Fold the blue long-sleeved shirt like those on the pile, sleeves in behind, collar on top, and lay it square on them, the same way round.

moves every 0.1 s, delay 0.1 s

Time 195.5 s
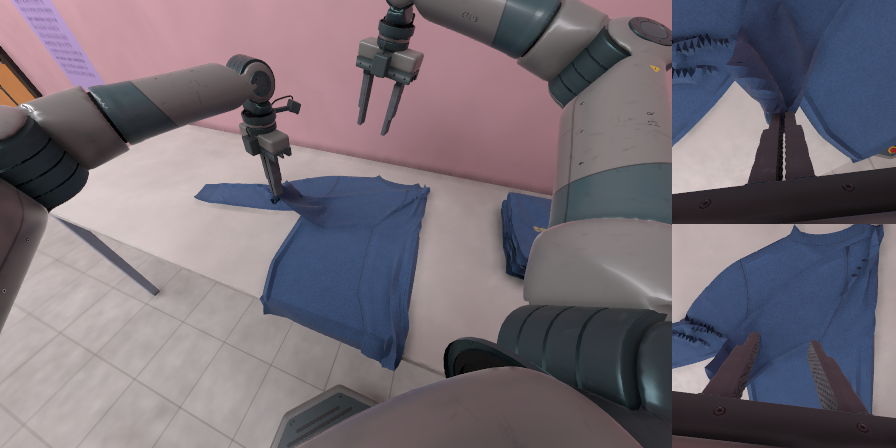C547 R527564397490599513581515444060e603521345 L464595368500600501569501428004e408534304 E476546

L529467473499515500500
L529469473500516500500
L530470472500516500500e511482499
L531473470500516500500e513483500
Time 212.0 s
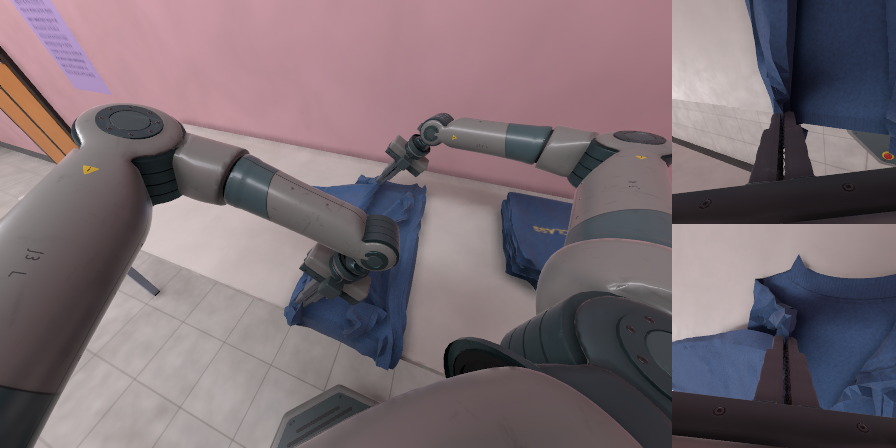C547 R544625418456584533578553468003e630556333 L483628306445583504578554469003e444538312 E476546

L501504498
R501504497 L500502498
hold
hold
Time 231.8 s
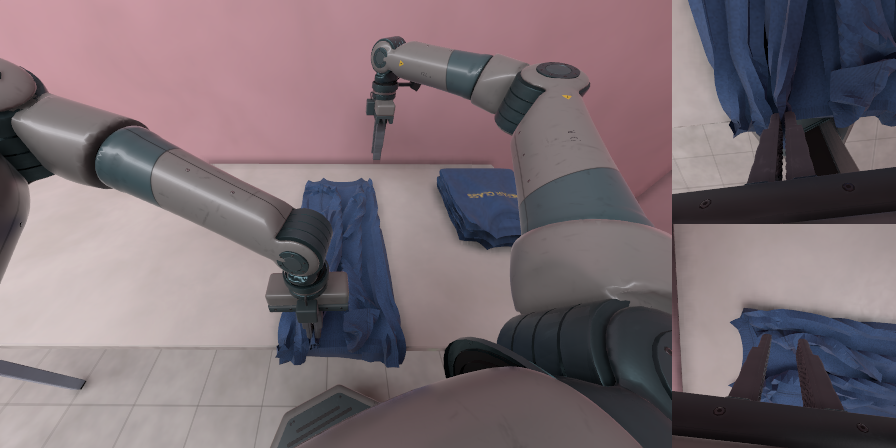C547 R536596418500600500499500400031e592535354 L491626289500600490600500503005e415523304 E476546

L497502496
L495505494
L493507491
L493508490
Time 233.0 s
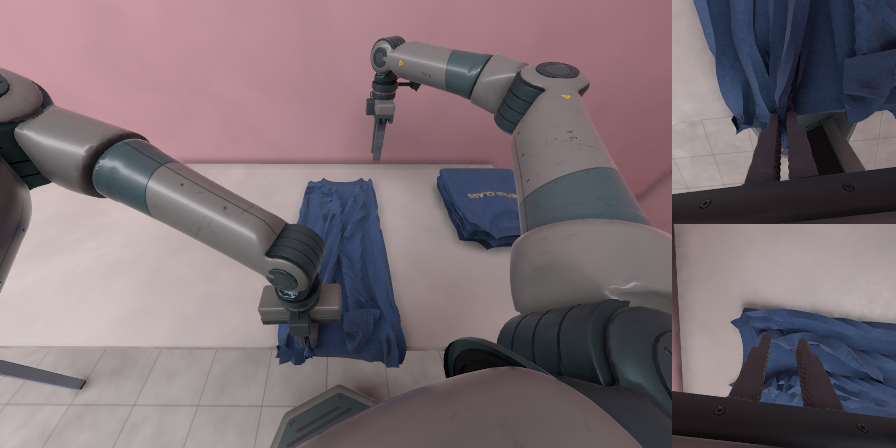C547 R536596418500600500499500400031e592535354 L488630285500600490600500503023e414526305 E476546

L500500499
hold
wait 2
L499489499500500500510
L499477500
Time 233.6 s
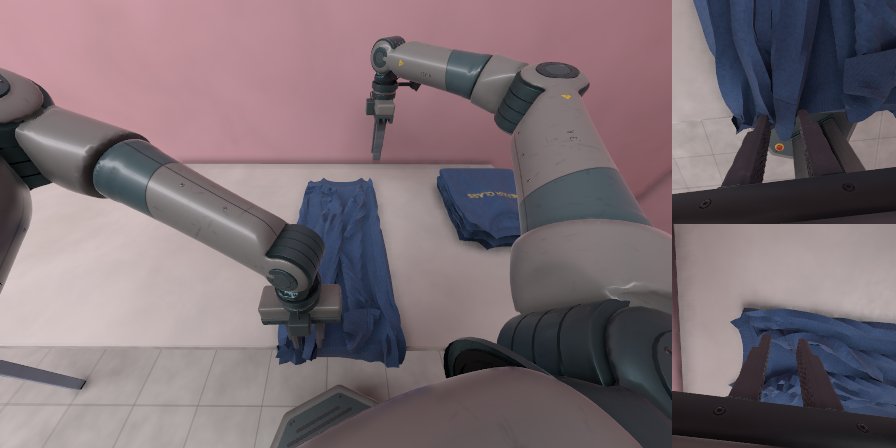C547 R536596418500600500499500400031e592535354 L489630285500600490600501503037e414525304 E476546

L497462502500501500500
L495453504500502500500
L489450511501506499500
L483453519502511499500
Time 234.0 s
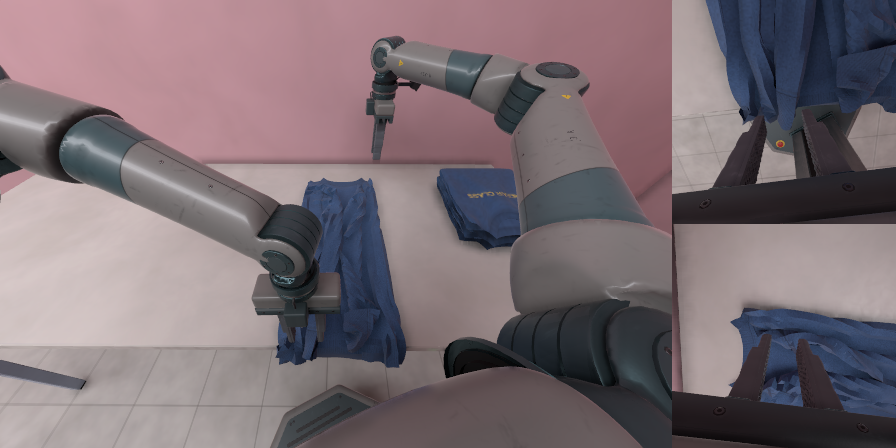C547 R536596418500600500499500400031e592535354 L488617286500600490600500502045e409516299 E476546

L476459527502516499500
L471466532503519499500
L468472536503520499500
L466477537503521499500
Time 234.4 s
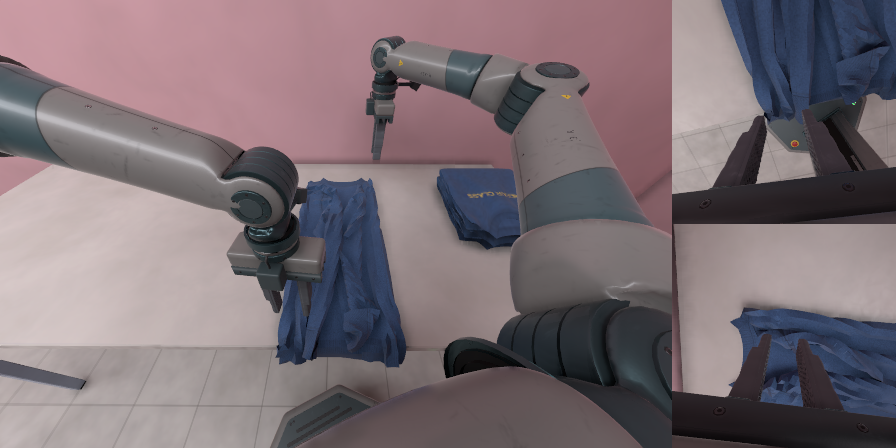C547 R536596418500600500499500400031e592535354 L480604296500600493599499483045e397513292 E476546

L465482538503521499500e469508484
L463487538503521499500e471510485
L461492539503521500500
L460496539502520500500
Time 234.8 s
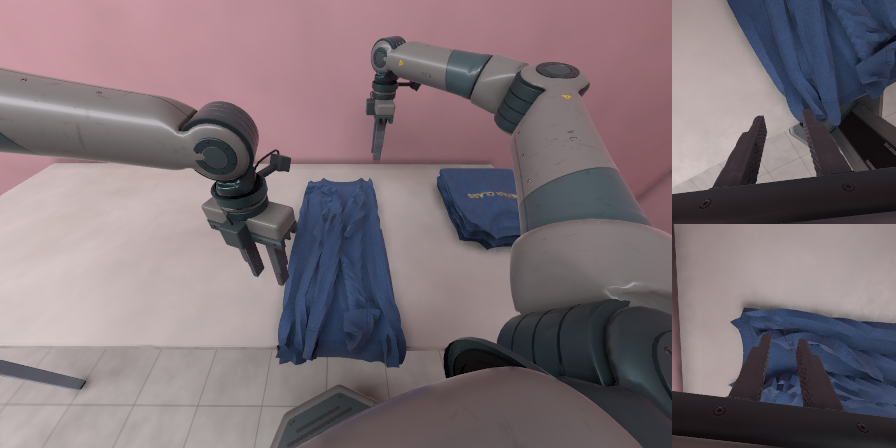C547 R536596418500600500499500400031e592535354 L468598309501600496591498459045e387516287 E476546

L459499539502519500500
L458500538502518500500
L458500537502518500500
L458499537502518500500e486513493
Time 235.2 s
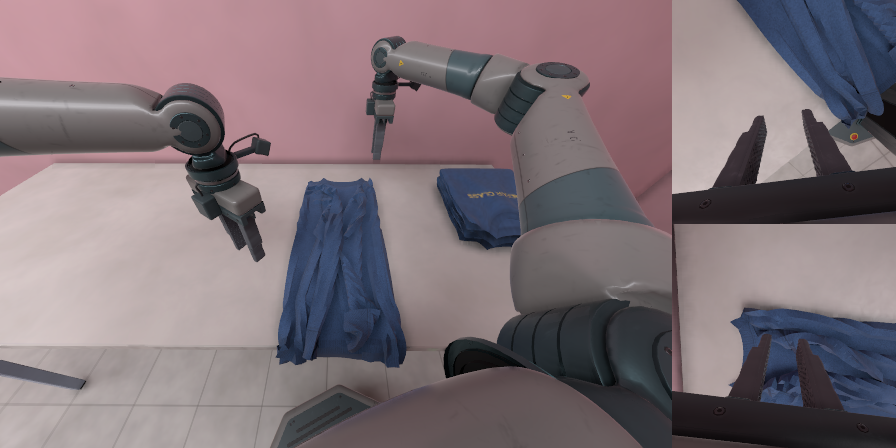C547 R536596418500600500499500400031e592535354 L454598323501600497580498440045e379522283 E476546

L458499537501517501500
L457499537501516501500
L457499536501515500500
L456499535502515500500
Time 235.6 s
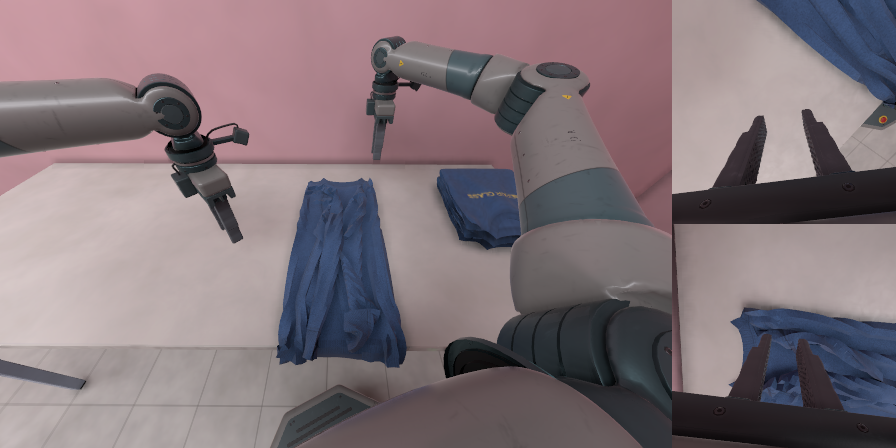C547 R536596418500600500499500400031e592535354 L441598335500600498568498426045e376525282 E476546

L456499535502515500500
L456499534502514501500e498509501
L456499534501513501500e501508503
L456500533501512501500e503507505
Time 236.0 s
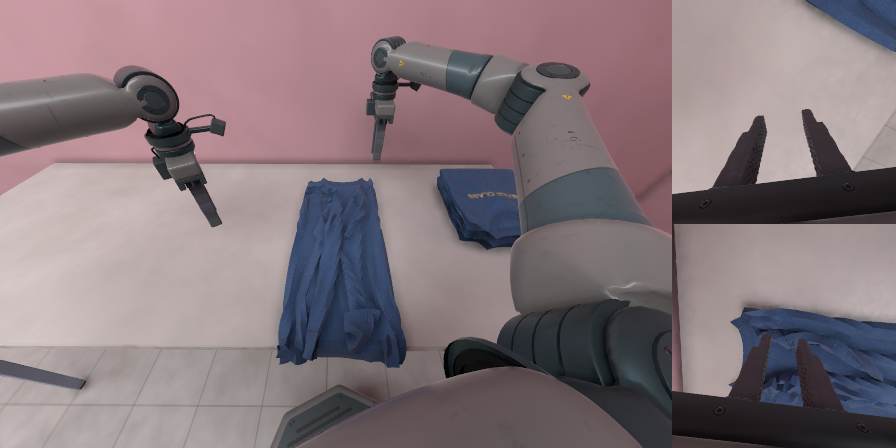C547 R536596418500600500499500400031e592535354 L425598349501600499552499414045e373530281 E476546

L463499527501510500500
L472499520501507500500
L484499511501504501500
L493499505501502501500
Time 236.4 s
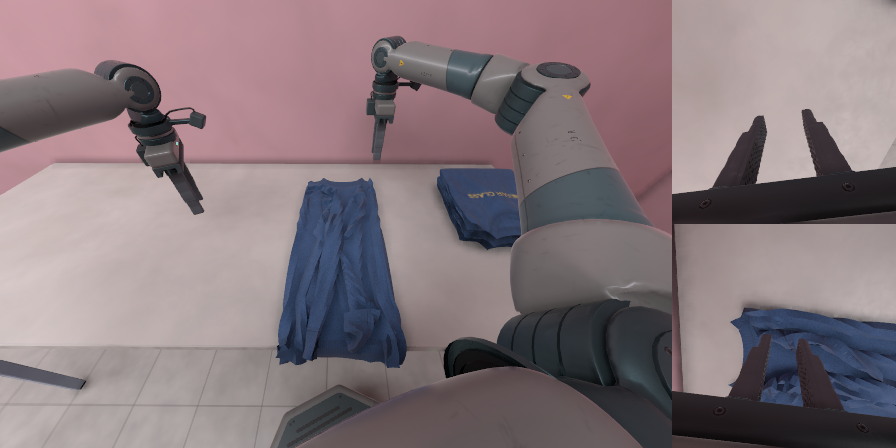C547 R536596418500600500499500400031e592535354 L412598358501600499542499409045e374532282 E476546

hold
hold
hold
hold
R498499498 B500500499
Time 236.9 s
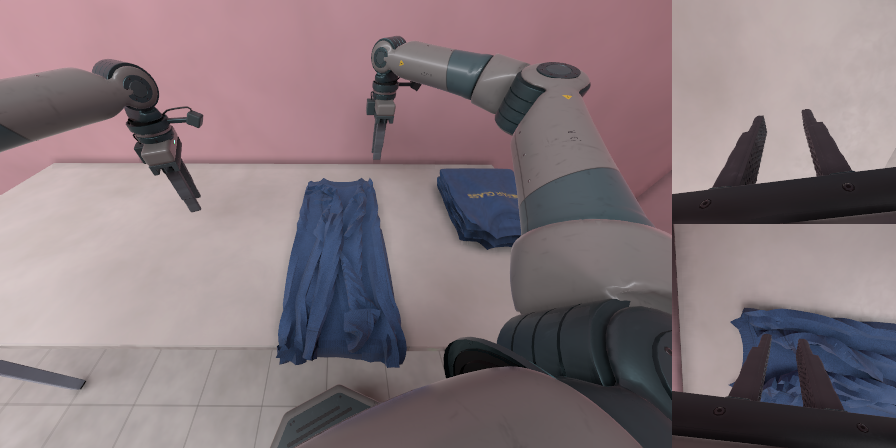C547 R536596418500600500499500400031e592535354 L411598359500600499541499409045e374532282 E476546

R496499498 B501500497
R493499497500499500500 B502500495
R489499497500498500500 B503500493
R486499496500497500500 B504499491
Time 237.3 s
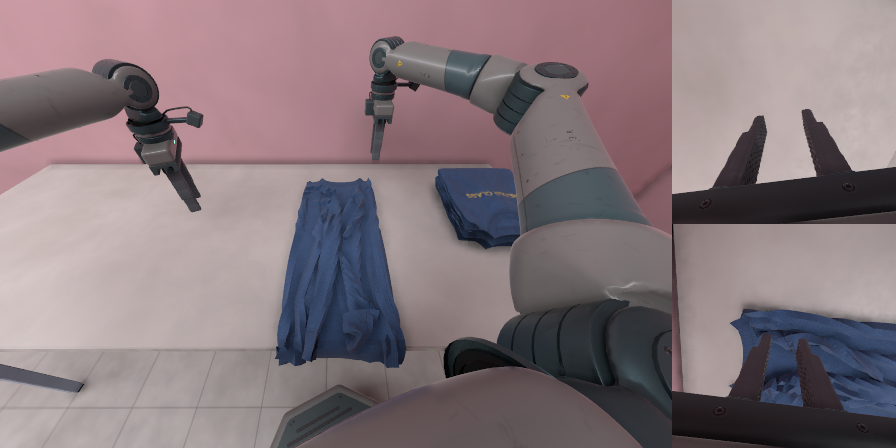C547 R534596418500600499500499400031e591535355 L411598359500600500541500409045e374532282 E476546

R483498496 B505499489
R481498495501497500500 B505500487
R478499494500497500500 B505500486
R475498493500496500500 B506499484
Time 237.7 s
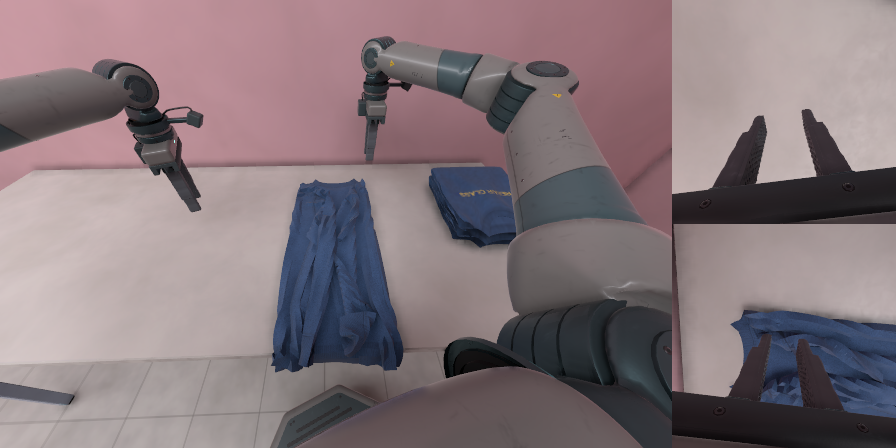C547 R528596417500600500503500400031e588534356 L412598359500600500541499409045e374532282 E476546

R473498492500496500500 B507499482
R472499492500495500500 B508499481
R469500491500495500500 B508499480
R467499490500494501500 B509499479
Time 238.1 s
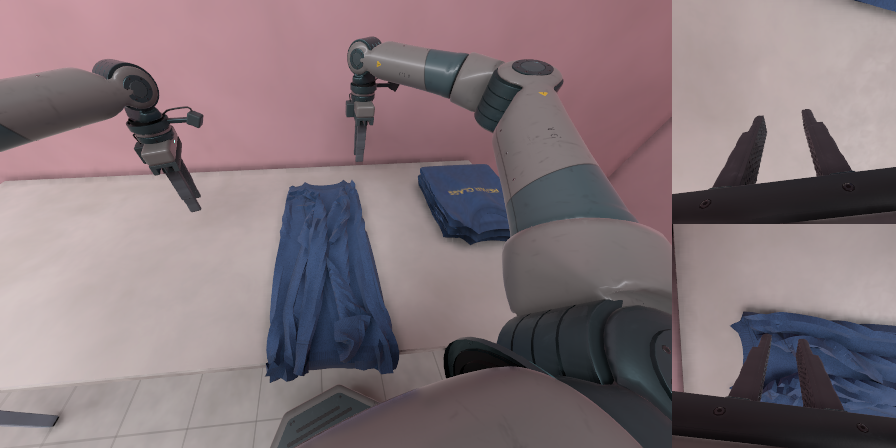C547 R520596415501600500508500400031e582534357 L411598359500600500541500409045e374532281 E476546

R466499489500495501500 B509500477
R465498488500494500500 B509500477
R464499487500494500500 B509499476
R464498486500494500500 B510499476
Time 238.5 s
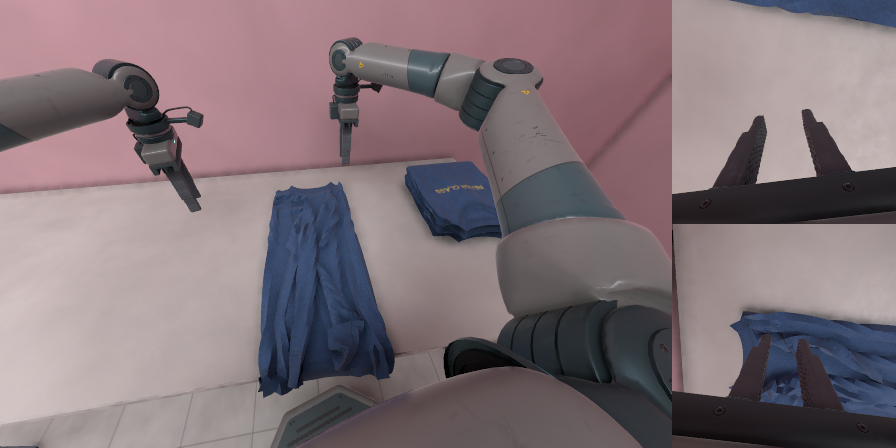C547 R507596411500600500515500401031e574534359 L412598359500600500541500409045e374532282 E476546

R464499485500494500500 B510499475
R464499485500494500500 B510499475
R463498484500494500500e471498502 B510499475
R465498483500494501500e472497502 L500499498 B510499476
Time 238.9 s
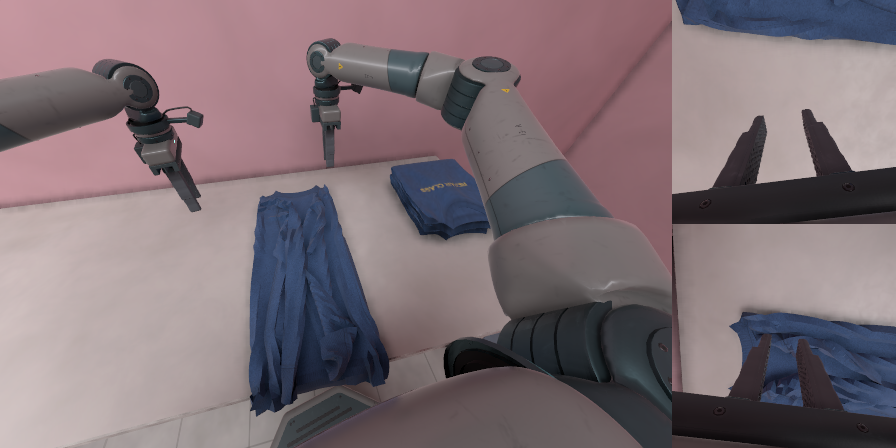C547 R494596406501600500522499403031e566533360 L412598359500600500541499409045e374532282 E476546

R465499483500494501500 B510499476
R466499483501494501500 B510499476
R467499483501495500500 B509499477
R469499483500495500500 B509499478
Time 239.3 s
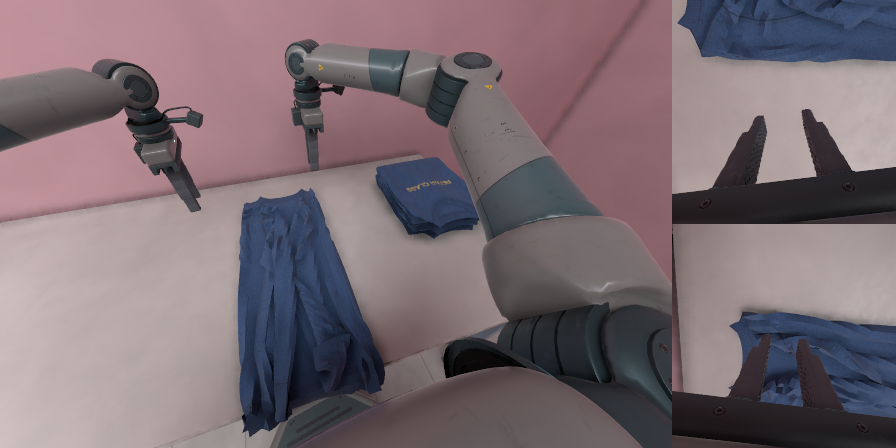C547 R484596402500600500528500404031e559532360 L412598359500600500541500409045e374532280 E476546

R471498483500495500500 B509499479
R473499484500495500500 B508499480
R474499484500495500500 B507499482
R477499484500496500500 B507500483
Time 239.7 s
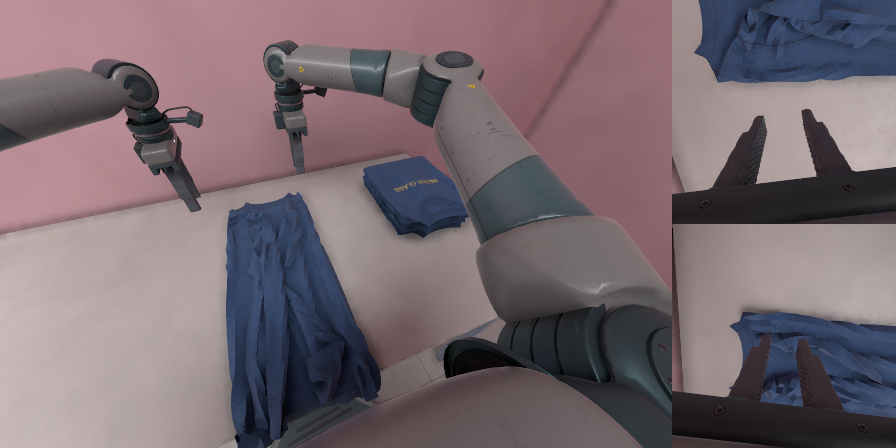C547 R473596396500600500535500406031e550532360 L412598358500600499541499409045e374532282 E476546

R479498485500496500500 B506500484
R481499487500497500500 B505500486
R483499488500497500500 B505499488
R487499490500497501500 B505499490
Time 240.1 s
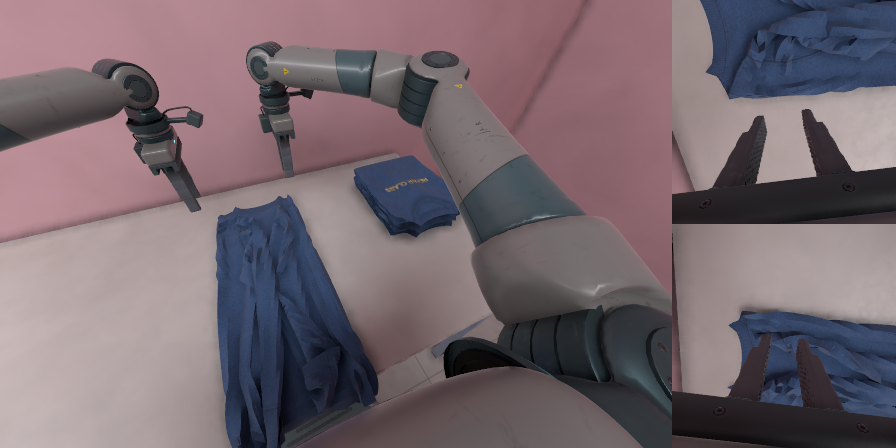C547 R466596391501600500538500408031e545532360 L412598359500600500541500409045e374532282 E476546

R489500492 B504500492
R492500493500498500500 B502500494
R494499494 B501500496
R497498496
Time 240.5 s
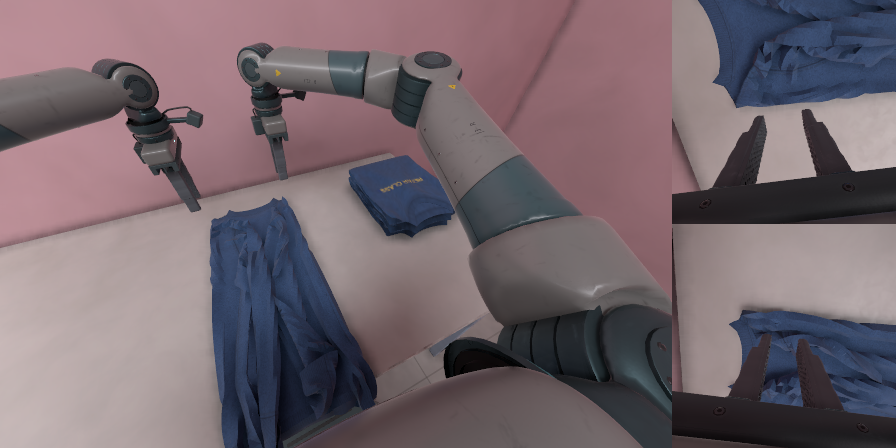C547 R463596389500600500541500409031e542532359 L412598358500600499541499409045e374532282 E476546

hold
hold
hold
E503501
E521503
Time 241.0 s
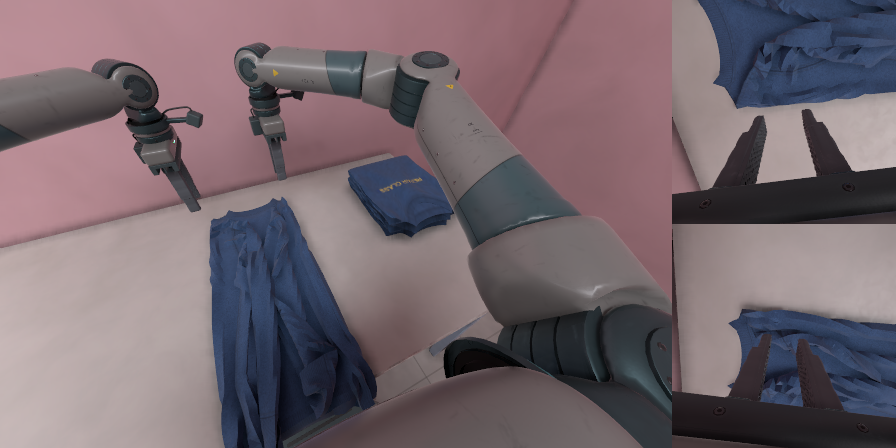C547 R462596389500600500541500409031e542532359 L412598359500600500541500409045e374532282 E476546

E550506
E577509
E587510
E575509
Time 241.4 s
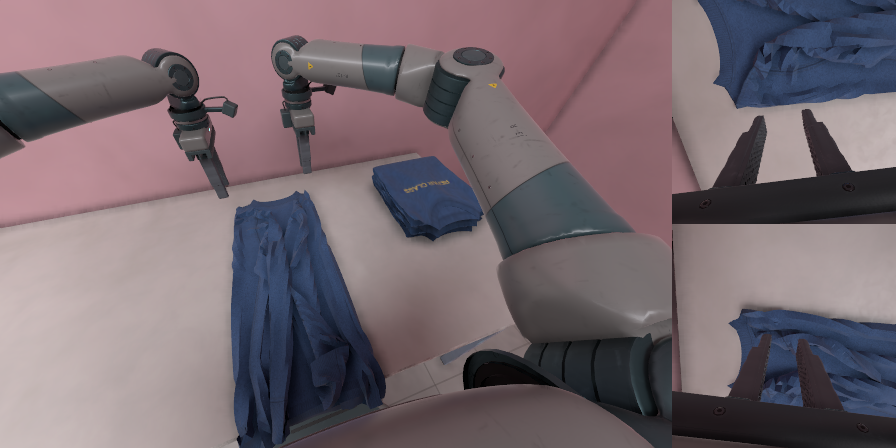C548 R496596394500600500521500402031e568531349 L441597375500600500521500402045e388531308 E488547

hold
hold
hold
hold
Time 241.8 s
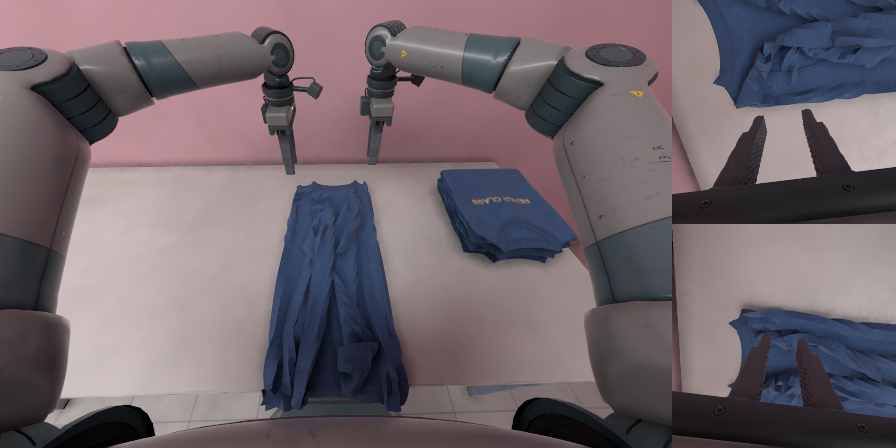C549 R531595392500600500501500400031e592531333 L472596385500600500501500400045e407531330 E500549

hold
hold
hold
R500505503500500500510 L501504505500500500497
R499512508 L502511513
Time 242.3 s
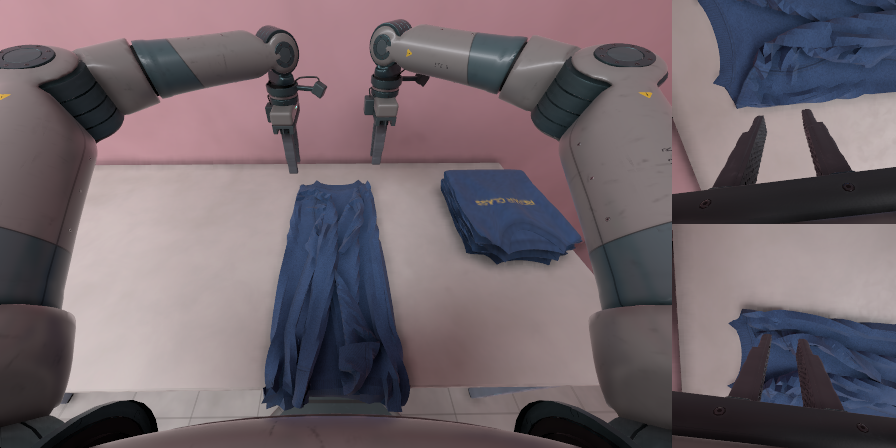C549 R532595392500600500500500400042e592531333 L473597385500600500500500400042e408531331 E500549

R498523515 L503521522
R498531520499500500500 L503528528499500500500
R498536522498500500500 L503533531499500500500
R498538522498500500500 L503535530498500500500
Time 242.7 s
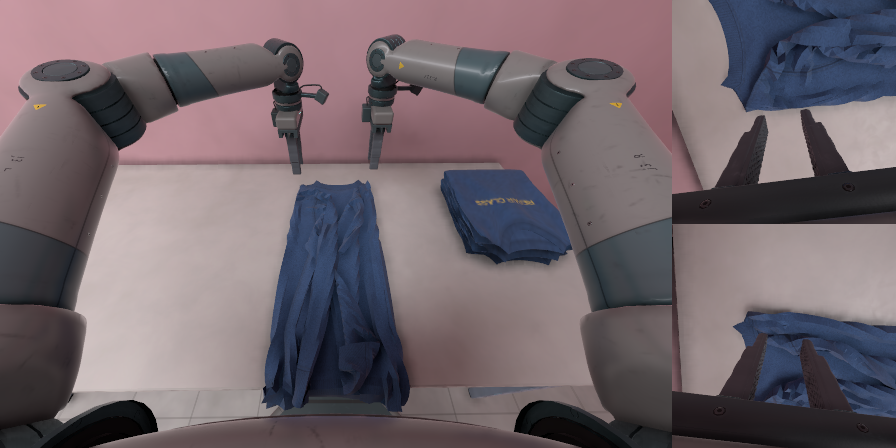C550 R531605399500600498500498400041e586537335 L474605394500600498500498400042e415537334 E500549

R499538521498500500500 L502537528498500500500
R499539520498500500500 L501538525498500500500
R500540519497500500500 L501540522497500500500e538528508
R499540518496500500500 L501540520497500500500
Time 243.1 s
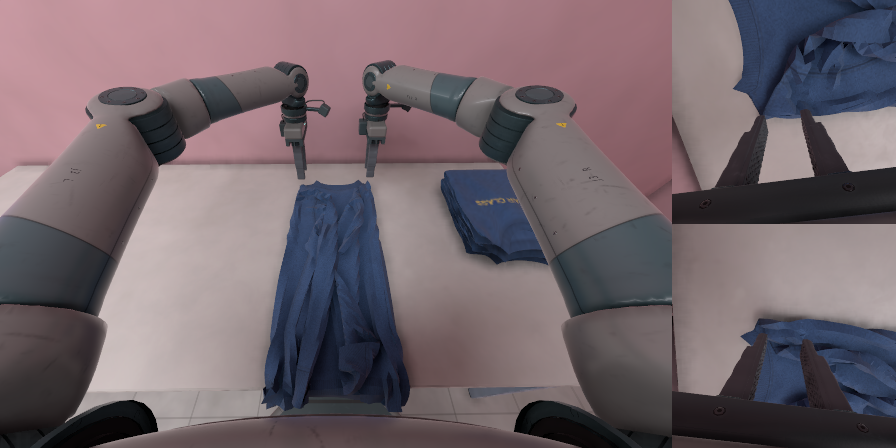C550 R531619406500600494500494400041e576546338 L475619404501600494500494400042e426547337 E500549

R500534515497500500500 L501534515497500501500
R500526510497500500500 L500526510497500501500
R501514505 L500514504
R500505500 L500505500500500500500
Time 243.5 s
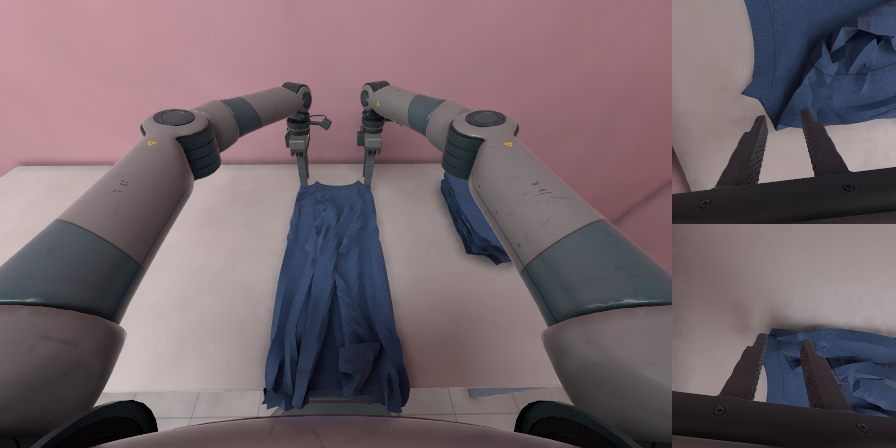C550 R530629411500599489500489401041e563555338 L475630408500599489500489401042e437554338 E500549

hold
hold
hold
L500499499
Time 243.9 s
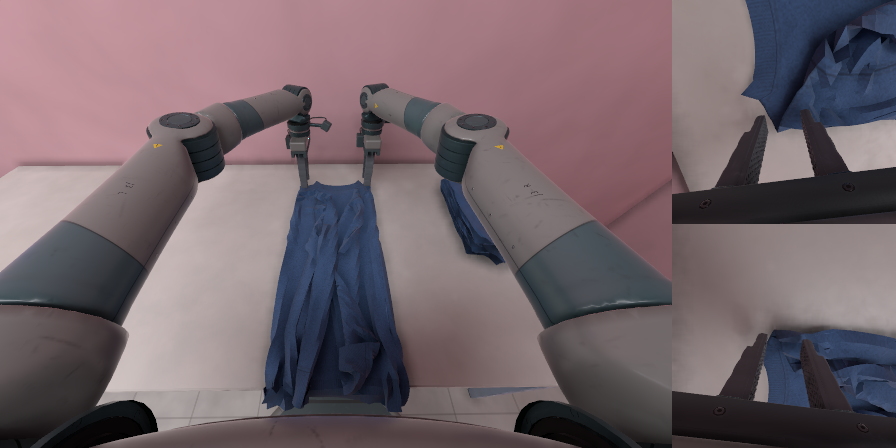C550 R530630411500599490500490401041e563555339 L475630408500599490500490401042e437554339 E500549

hold
hold
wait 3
R501499497
hold
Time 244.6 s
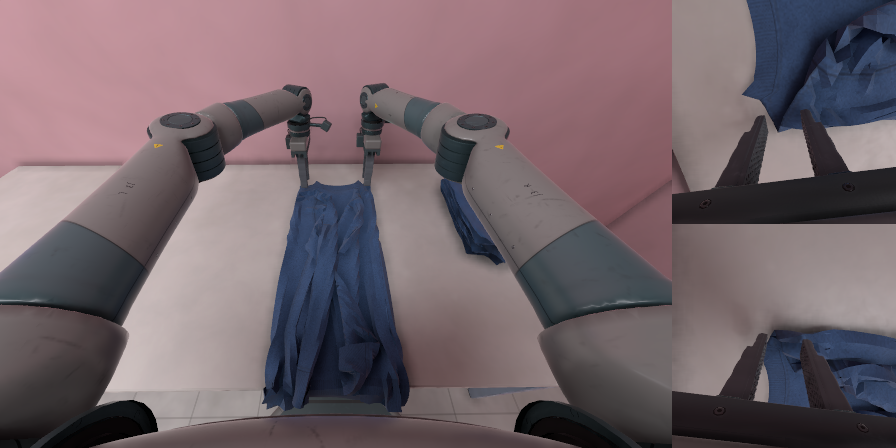C550 R530630411500599490500490401041e563555339 L475630409500600490500490400042e437554338 E500549

hold
R501499497
hold
hold
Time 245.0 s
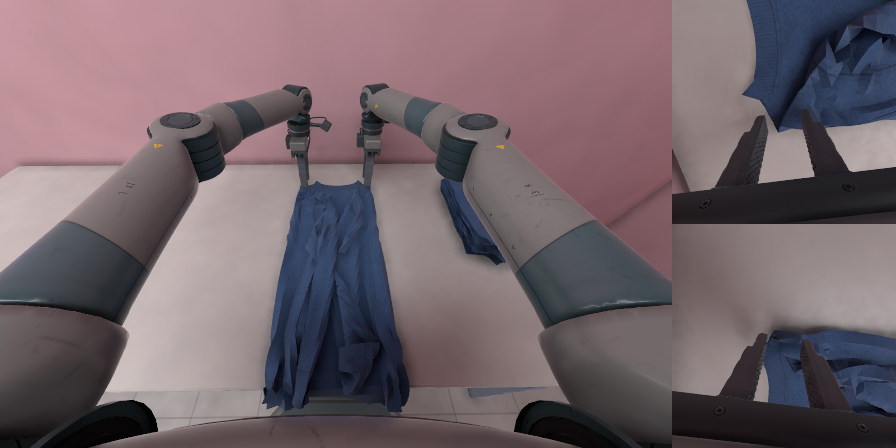C550 R531630411500599490500490401041e563555339 L475630409500600490500490400042e437554338 E500549

hold
R500503497 L500502498
R500507497 L500506498
R500512497 L500512498
R499514497 L500515498
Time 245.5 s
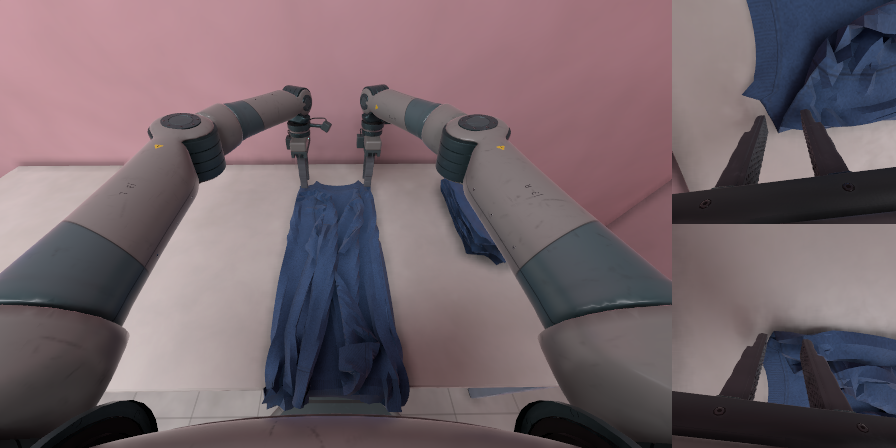C550 R531631411500599490500490401041e563556339 L475631409500600490500490400042e437555339 E500549

R499514497 L500514498
R499511497 L500511498
R500506497
R500502497 L499502498
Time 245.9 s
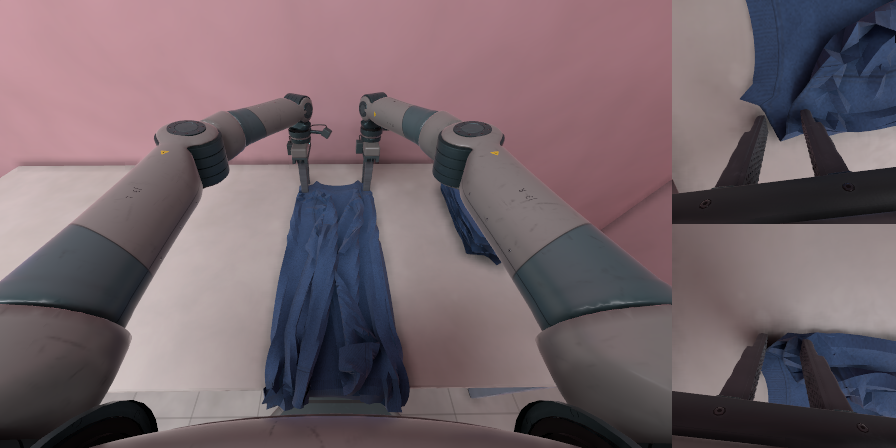C550 R530636411500599490500490401041e562559339 L475636408500599490500490401042e438558338 E500549

hold
hold
R500501496500500500460 L499501497500500500460
R500501494500500500460 L499501496500500500460
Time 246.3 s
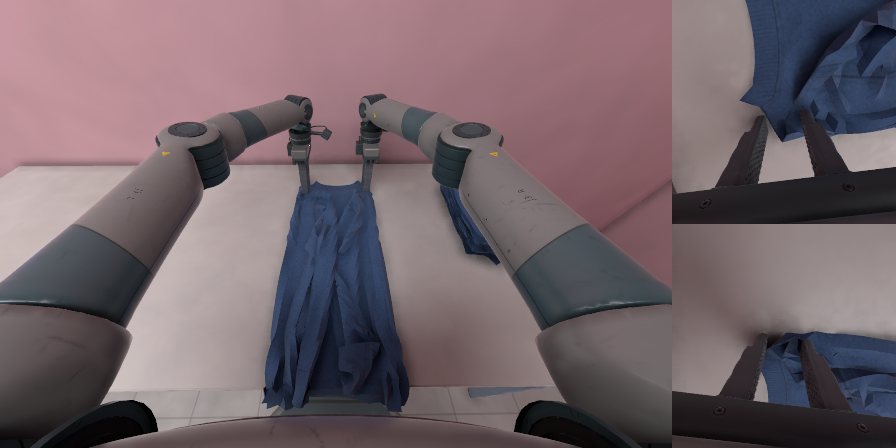C549 R530636411500600490500490400041e563559339 L475636409500600490500490400042e438558339 E500549

R500501493500500500473 L499501494500500500460
R501503493 L500501495500500500494
R501502494 L500502494500500500495
R500502493 L500501494
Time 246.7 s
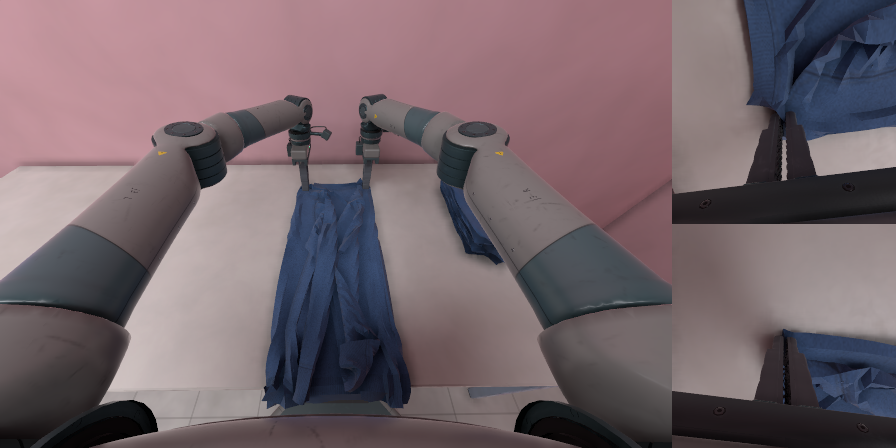C549 R530636410500600490500490400003e566558339 L475636408500600490500490400005e436558339 E500549

R500502493 L499502494
R500502493 L499502494
hold
hold
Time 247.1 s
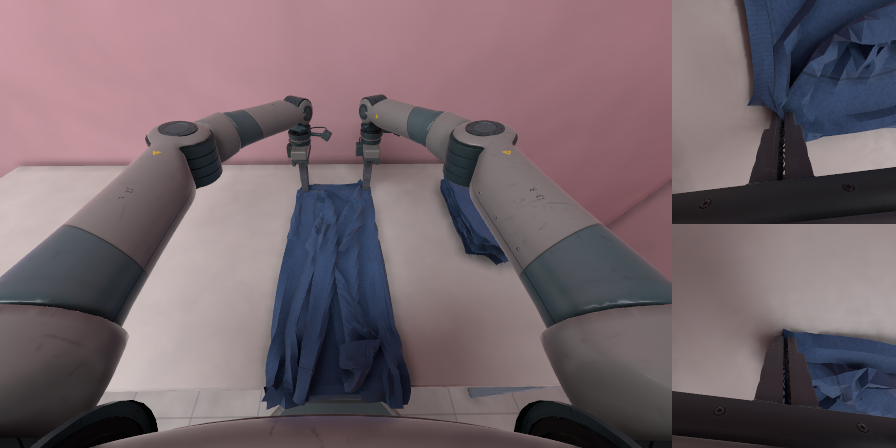C549 R530636409500600490500490400003e568558339 L475636407500600490500490400003e434558339 E500549

hold
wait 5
R500495494501500500500 L500495494501500500500
R500487491503500500500 L500487491502500500500e486488498
R501476487505500500500 L499475487505500500500e474480497
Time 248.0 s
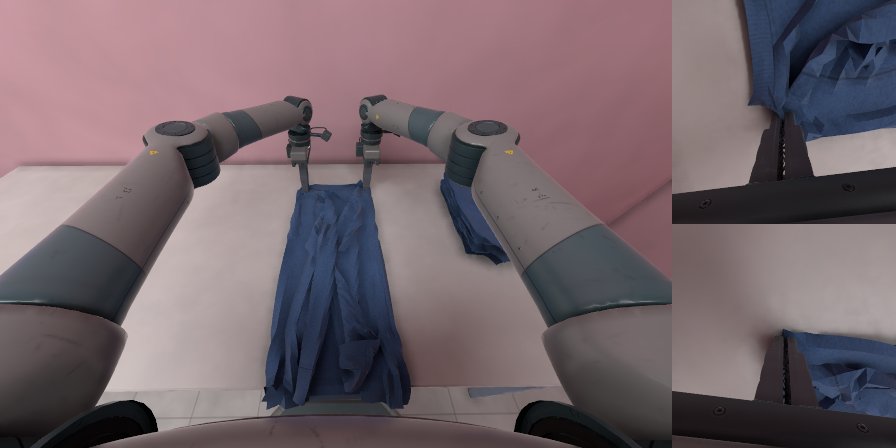C550 R530635407500600491500491400003e572556338 L475635405500600491500491400003e431556338 E500549

R501466483507500500500 L499466484507500500500
R501462480508500500500 L499462482509500500500
R500462479510500501500 L500462480510500499500
R500464478510500501500 L500464479510500499500
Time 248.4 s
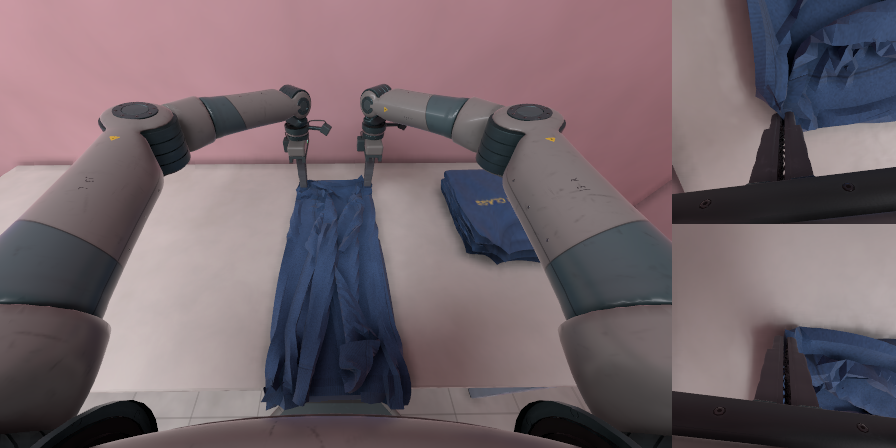C550 R530624402500600500500500400003e586547336 L475624400500600500500500400003e418546336 E500549

R501464478511500500500 L500464479511500500500
R501464477512500500500 L501465478512500500500e474474489
R501465476512500500500 L501465477512500500500
R501466475512500500500e525475487 L500466475512500500500
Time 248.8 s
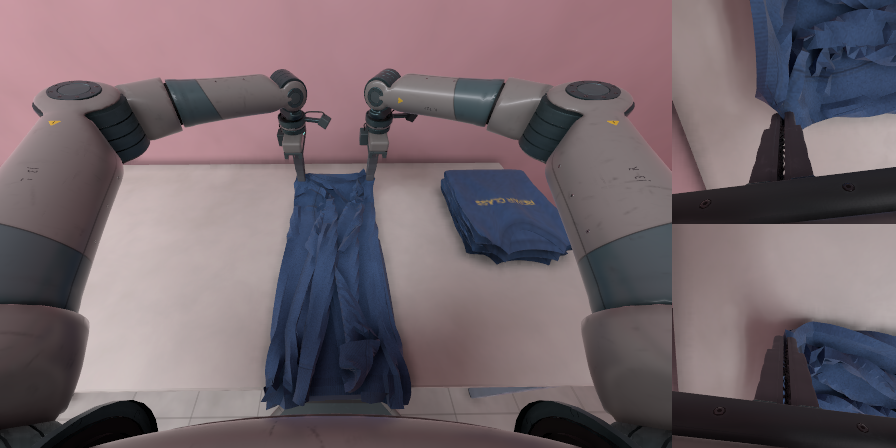C550 R530612395500599514500514401003e598538332 L475612394500599514500514401003e407537331 E500549

R500467474512500500500 L500466475512500500500
R500468474512500500500 L500468475512500500500
R500468473512500500500 L500468474512500500500
R500469472512500500500 L501469473512500500500
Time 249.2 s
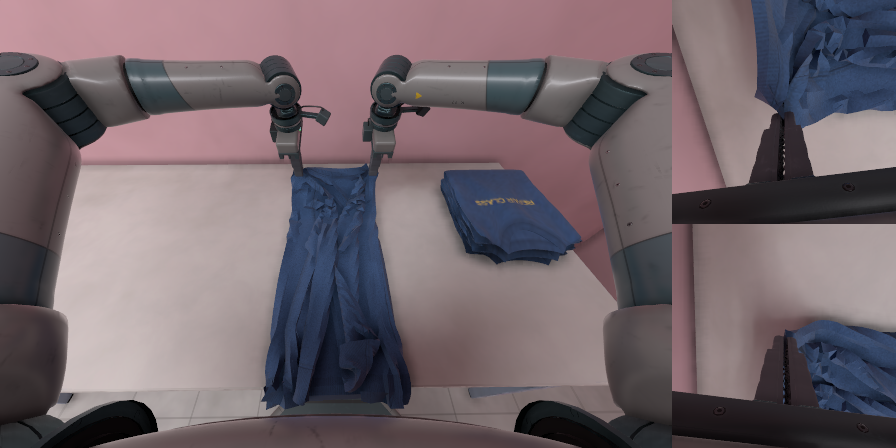C549 R531603388500596527500527404003e605531328 L475602387500596527500527404003e401531328 E500549

R501470472512500500500 L500470473511500500500
R500475475510500500500 L500476477510500500500
R501481481507500500500 L500482482507500500500
R500489489504500500500 L500489489
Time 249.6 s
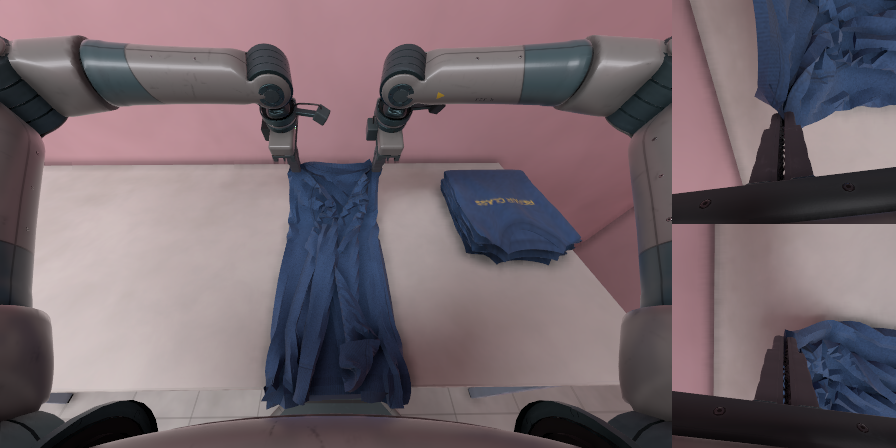C549 R531593379500591541500541409003e611525324 L475593378500592540500540408003e395525324 E500549

L500495495
Le500497499
hold
L500498499501501500500
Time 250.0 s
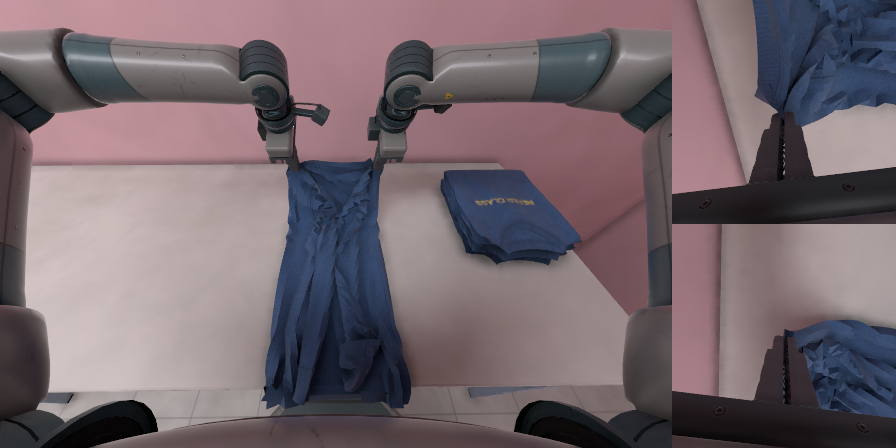C549 R531590376500590543500543410003e612523323 L475590376500590543500543410003e394523323 E500549

hold
hold
hold
hold
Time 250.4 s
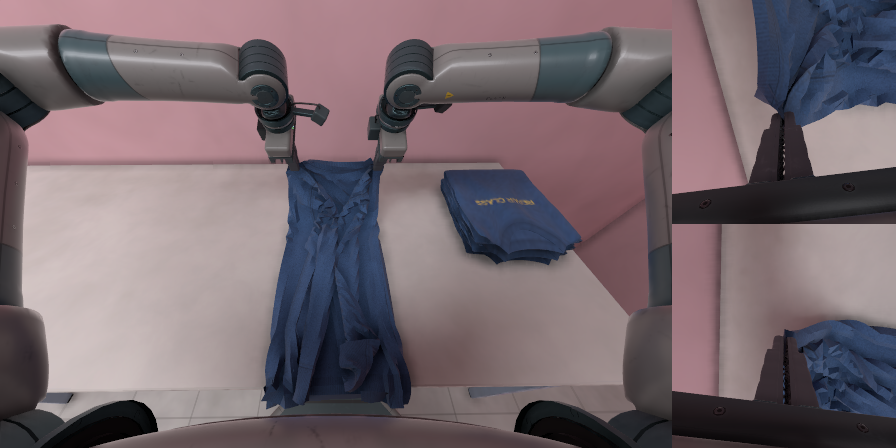C549 R531590376500590543500543410003e612523322 L475590376500590543500543410003e394522322 E500549

R500500500
hold
hold
R500499500
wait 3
B498500500
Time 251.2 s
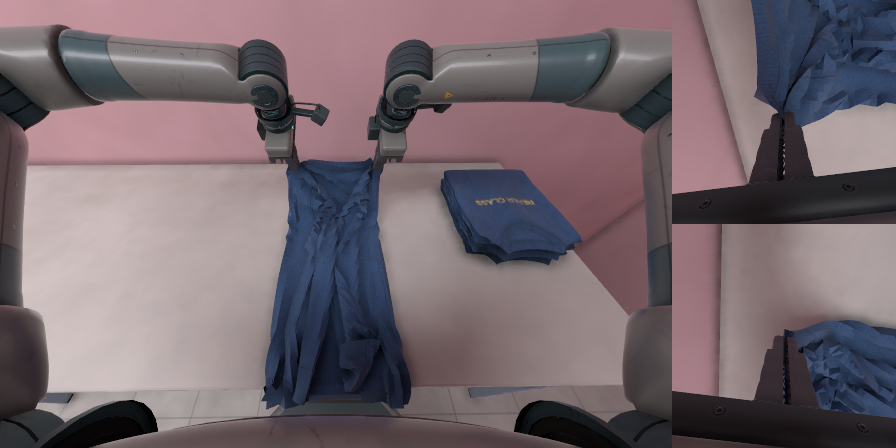C549 R531590377500590543500543410003e612523323 L475590376500590543500543410003e394522322 E500549

B491500500
L500499498 B481500500
R500497496 B470500500
B460500500
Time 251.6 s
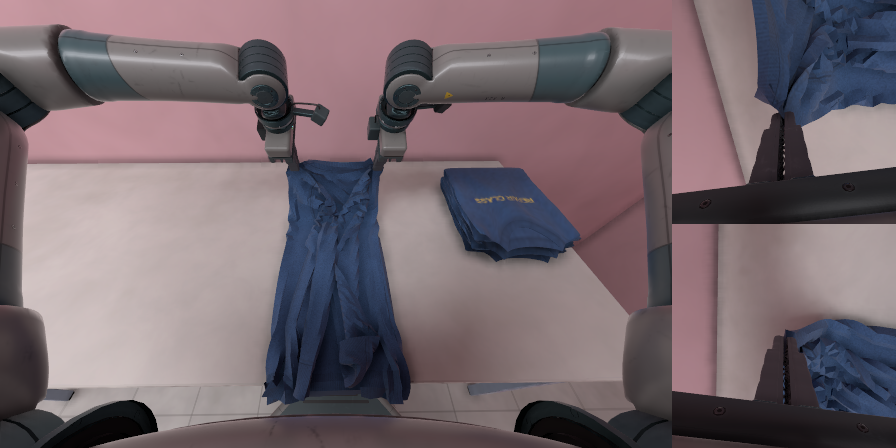C550 R531591376500590543500543410003e612523319 L475590375500590543500543410003e394522319 E500549

B451500500
B444500500
B439501500
B435501500
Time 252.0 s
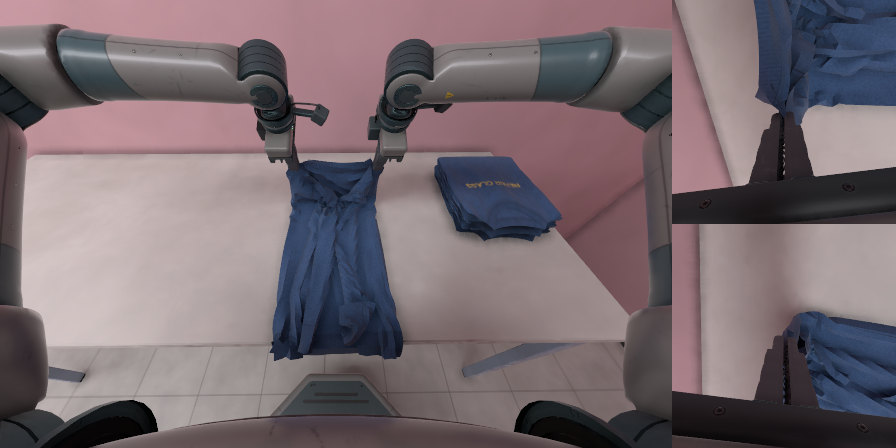C550 R531590376500590543500543410003e612523319 L475590375500590543500543410003e394522318 E500549

B432500499
B430500499
B430500500
B432500500
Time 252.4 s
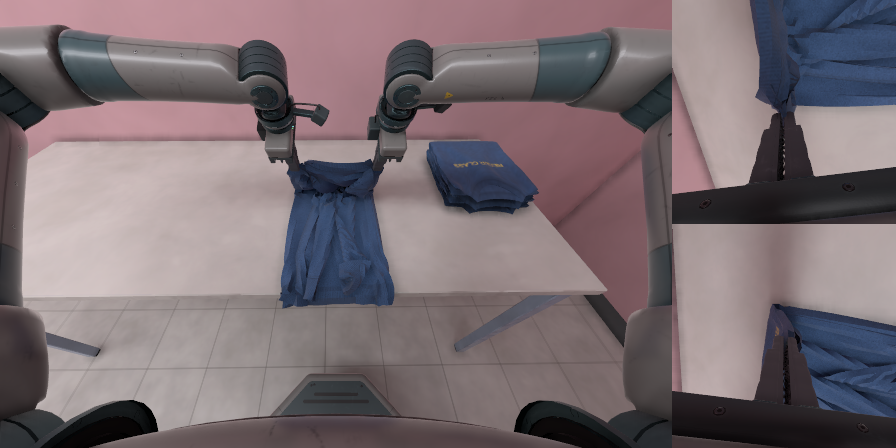C549 R531590376500590543500543410003e612523322 L475590375500590543500543410003e394522322 E500549

B436500500
B442501500
B448501500
B456500500
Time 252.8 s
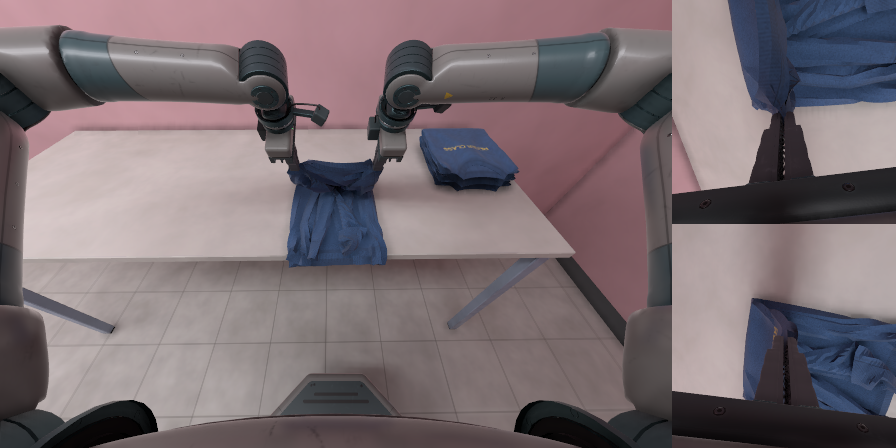C549 R531590377500590544500544410003e611524321 L475590376500590544500544410003e394523320 E500549

B464500500
B474500500
B485500500
hold
